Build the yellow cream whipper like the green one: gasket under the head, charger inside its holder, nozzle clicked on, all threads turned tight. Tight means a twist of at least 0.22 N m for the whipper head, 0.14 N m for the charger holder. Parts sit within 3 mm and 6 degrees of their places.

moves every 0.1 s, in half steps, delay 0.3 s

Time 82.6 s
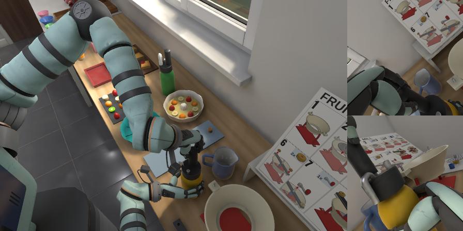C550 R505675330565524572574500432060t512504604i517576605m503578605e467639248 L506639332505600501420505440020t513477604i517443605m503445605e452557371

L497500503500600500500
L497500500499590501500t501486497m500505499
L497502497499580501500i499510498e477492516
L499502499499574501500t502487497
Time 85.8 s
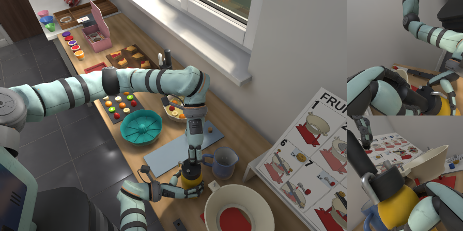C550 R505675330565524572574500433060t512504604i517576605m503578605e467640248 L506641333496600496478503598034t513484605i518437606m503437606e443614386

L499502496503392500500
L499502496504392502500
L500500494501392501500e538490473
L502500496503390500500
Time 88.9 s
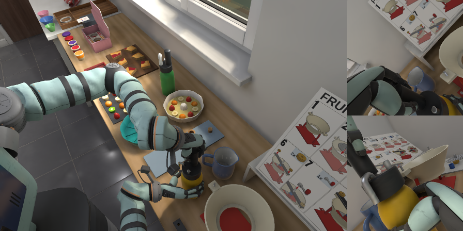C550 R505675330565524572574500433060t512504604i517576605m503578605e467639248 L506644331499600500410499456020t513477604i518444605m503444605e447609383

L499496499499606499500e471514519
L497496497497606500500
L499496499499606501500
L499496499500606500500e528504474
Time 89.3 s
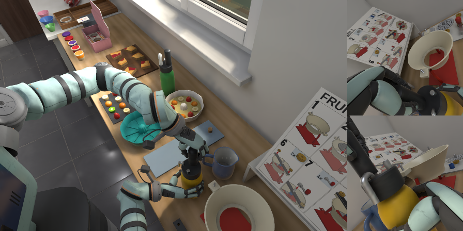C550 R505675330565525572574500432060t513504604i518576605m503578605e467639248 L506644332499600501406499535020t513477604i518444605m503444605e436614392

L499496496499606499500
L499496496500608500500
L497496497501608501500
L497496497501606501500t498486496m501504498
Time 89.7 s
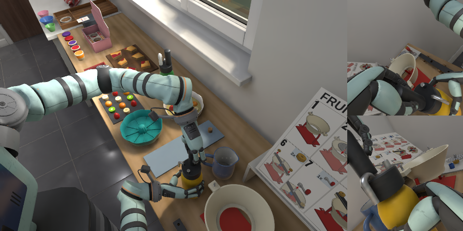C550 R505675330565525572574500432060t512504604i519576605m504578605e467640248 L506644332499600500460499592020t514477604i518444605m503445605e437616391

L497496497500604500500
L499496499500588500500
L499496499503564500500
L497496497503536500500
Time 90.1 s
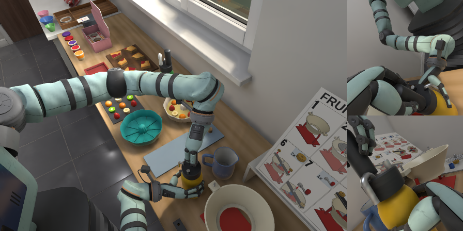C550 R505675330565524572574500432060t512504604i519576605m504578605e467639248 L506644332499600500530500595020t514477604i518444605m503445605e450612380

hold
hold
hold
L497494497t499490498i500507499m500504499
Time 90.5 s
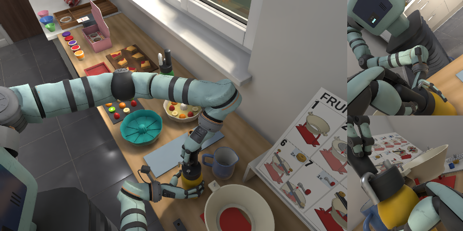C550 R505675330565524572574500432060t513504604i519576605m504578605e467639248 L506644332499600499571501570020t513477604i518444605m503444605e457606371

L497492497501498499500t500497500i500502500m500501500
Rt503541490m499484498 L499494496501482499500t500501500i500499500m500499500
L497494497500462500500m500499500
L497494497500432500500t500501499i500498499m500498499
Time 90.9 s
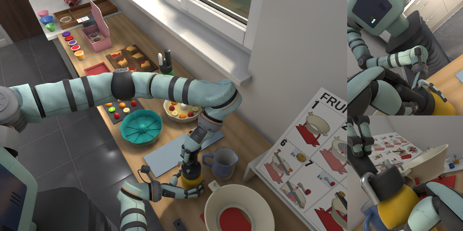C550 R505675330565524572574500432060t513504604i519576605m504578605e467639248 L506644332500600500572500570021t513477605i518444605m503444605e458606371

L497496497500404500500t500502500i500498500m500497500e447544554
L496498498500394500500t500505500i500495500m500495500
L499498499500392500500t501505500m500495500
L500496497499392499500
